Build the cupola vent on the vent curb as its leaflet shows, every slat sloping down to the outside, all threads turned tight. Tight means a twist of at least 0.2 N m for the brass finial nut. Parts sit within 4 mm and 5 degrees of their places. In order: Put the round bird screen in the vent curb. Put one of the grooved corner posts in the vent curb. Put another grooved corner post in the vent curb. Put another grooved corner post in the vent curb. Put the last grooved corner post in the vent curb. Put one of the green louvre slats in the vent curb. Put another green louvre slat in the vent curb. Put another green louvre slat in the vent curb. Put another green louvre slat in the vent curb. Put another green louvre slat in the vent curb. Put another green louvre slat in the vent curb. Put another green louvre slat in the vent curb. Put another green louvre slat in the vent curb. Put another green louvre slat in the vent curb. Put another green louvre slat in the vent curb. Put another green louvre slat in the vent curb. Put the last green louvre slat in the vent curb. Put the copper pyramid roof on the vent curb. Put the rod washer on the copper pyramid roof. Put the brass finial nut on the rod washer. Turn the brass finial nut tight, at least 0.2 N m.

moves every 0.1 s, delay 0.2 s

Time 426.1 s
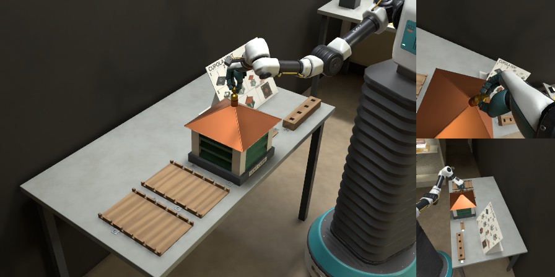C536 R527724642500600499463501593017t515531624i524563625m506563625r490542556l478542551e609691648

R503498500500503500500
hold
hold
Rt500508498i499496499m500496498
Rt500501500i500500501m500500501
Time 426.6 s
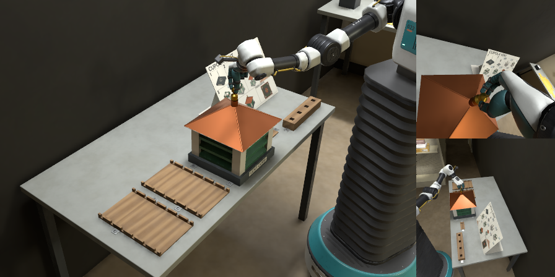C536 R527724642500600500479500598019t515530624i524564626m506563626r490543556l478542551e607685647

Rt500498500i500502500m500502500
Rt500498500i500502500m500503500
Rm500502499
hold
R501499499500493500500
R501498499500482500500
R502498500500473500500
R503498501500469501500
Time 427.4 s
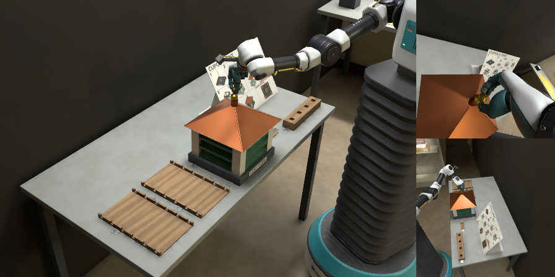C536 R527724642500600500475500597022t515528624i524565626m506566625r490543556l478542551e608687647

R503498501500461500500
R502498500500453500500
R501498500500448500500
R501499500500446501500i500500499
R502498500500444501500
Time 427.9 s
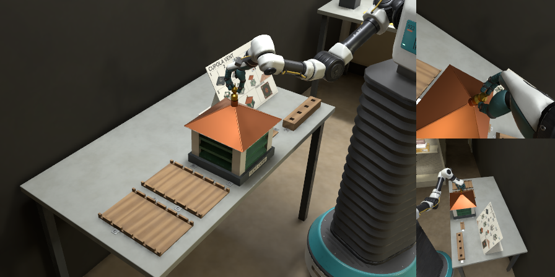C536 R528724642501600499417501556023t515528624i524566626m506566625r490543556l478542551e617710656

R502498500500445500500
R501498500500444500500
R501498500500445500500
R501498500500444500500
R501497500499444499500m500501500r500499502l500499501
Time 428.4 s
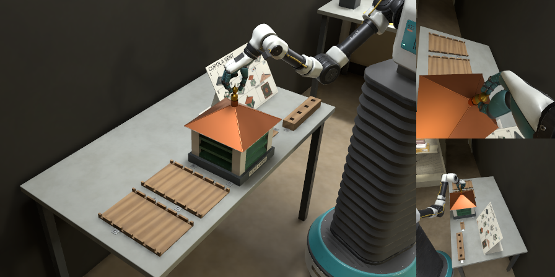C536 R527724642501600501404501471023t515528624i524566625m506566625r490543556l478542551e615716670

R501497500499444499500i500500501
R501497500499445499500t500499500l500500503
R501498499499455500500r500499506l500499503
R501497499499468500500r500500504l500499503
R502498500500475500500r500499503l501498505
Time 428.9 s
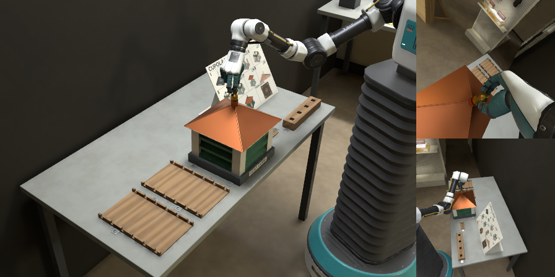C536 R527724643500600501472501404023t515528624i524566625m506567625r490542557l478542552e604703681

R502497500500477500500r500500502l501498503
R502497500500479500500l501499503
R502497500500487500500r500500502
R503498500r500500502l500500502
R503498500500499500500r500500502
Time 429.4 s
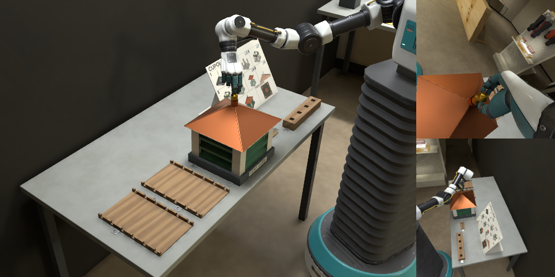C536 R527724642500600500523500403024t515527624i524566626m506567625r490541563l479539558e596683674

hold
Rr500499501
Rr500499501
R503499500t500504500i500494500m501495500
hold
R503499500500505500500t500504500i500494500m500495500
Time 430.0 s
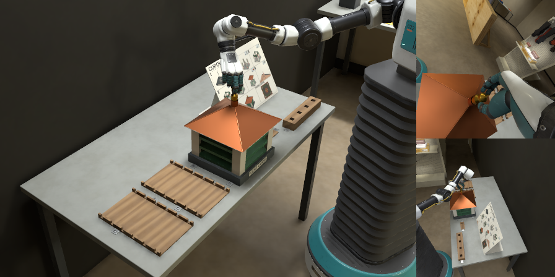C536 R527724642500600500525500403024t515527624i524566626m506567625r490540566l478539560e596682674

R502499500500514500500t501501500i499497499m500499500
R503499501500521500500t501508498i499495498m499497498r500500499l501500499
R503499501500524500500t502515496i498493497m500495497r500500497l501500497
R502499500500525500500t503518494i498491497m500492496
R502498500500534500500i498491497m500492497r500500497
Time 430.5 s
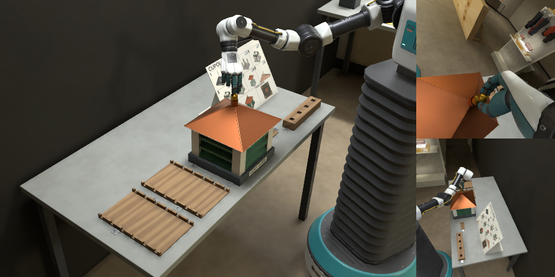C536 R527724642500600500505500400019t514529624i524562626m506563625r490540565l479539559e599695679

R502498500500546500500i498490497r500500497l501500497
R503498500500553500500t503514496i498490497
R503498499500555500500t503516495m499491497r500500497
R502498499500555500500r500500497l500500498
R502498499501556500500l500500498
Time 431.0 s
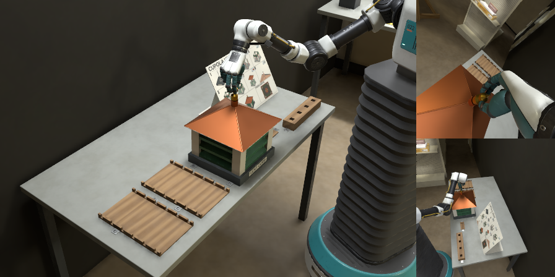C536 R527724643501600500436500423017t514531624i524562626m506563625r490540561l479539555e610713679

R503498500501557500500m500492497r500501498
R503499500501556500500i498489497l500501498
R502499500501556500500
R502499499501556499500r499501499
R502499499501555499500
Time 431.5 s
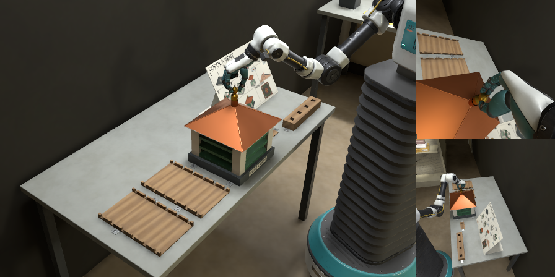C536 R527724642500600499401500512017t515531624i524563626m506563625r491541558l479540552e618714661

R502499499501554499500
R502498500501547499500r500501499l500501499
R503498500501537500500
R502498499500532500500t502515495r500501499
R502499499499528500500t502511497i498492497m500495498r500502499l500501500
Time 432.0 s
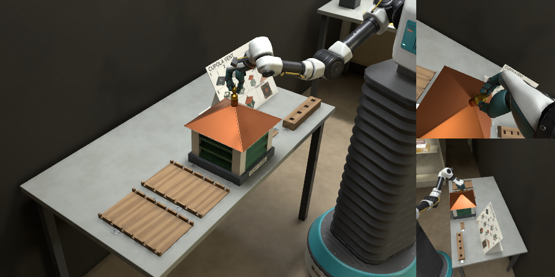C536 R527724642500600499443500582017t515531624i524562626m506562625r490541557l479540551e613700651

R503498500499518500500
R503498500500507500500
Rt502513497
Rt501515496i499491498m500494498
Rt502516495i498490497
